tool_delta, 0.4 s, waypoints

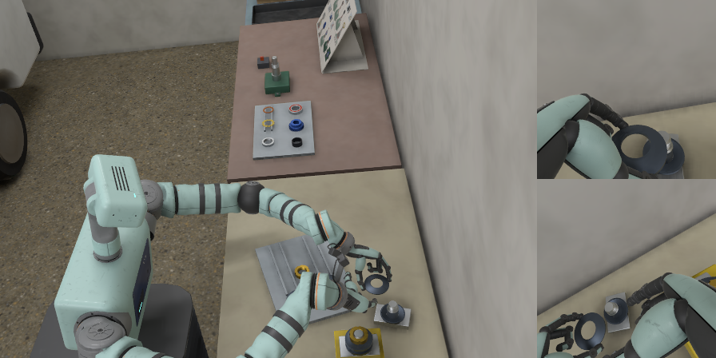R 81 1189 922, 20 50 84, 65 58 -50, 51, tips 12 -4 104, 13 82 105, 6 37 62. L 125 1281 1011, 17 82 -55, -96 1 -28, 39, tips 13 -5 105, 13 -75 105, 5 -37 53. Base. Camera 1383, -8 66 75, 99 12 0

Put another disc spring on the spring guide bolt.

R491468458526512519499t500500500i500500500m500500499 L532479540503501498486t501488500i501512500m500500501 B500500500
